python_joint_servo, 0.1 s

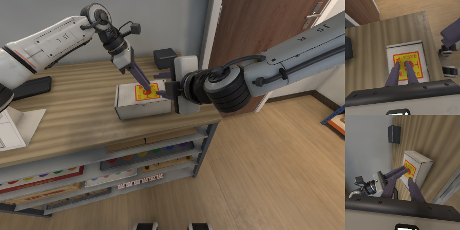R joints 129 20 -129 125 25 -42 36, 511 42 990, 71 52 -48, -50 -11 -86, 40. L joints 87 27 -75 64 -83 82 -43, 613 107 915, 10 -39 -91, -98 -20 -2, 22. Torso joints 285. Base. Head 0 49. Camera 148 -1 1252, 66 0 -75, 0 -100 0
right.servo_j([2.256, 0.347, -2.245, 2.187, 0.444, -0.727, 0.633])
right.gripper.move(0.040)
left.servo_j([1.516, 0.470, -1.316, 1.111, -1.452, 1.431, -0.745])
left.gripper.move(0.022)
torso.move(0.285)
base.move(0.000, 0.000, 0.000)
head.move(0.001, 0.848)

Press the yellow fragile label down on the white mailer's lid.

right.servo_j([2.262, 0.349, -2.245, 2.186, 0.454, -0.719, 0.627])
left.servo_j([1.501, 0.467, -1.322, 1.111, -1.461, 1.413, -0.746])
head.move(0.004, 0.848)
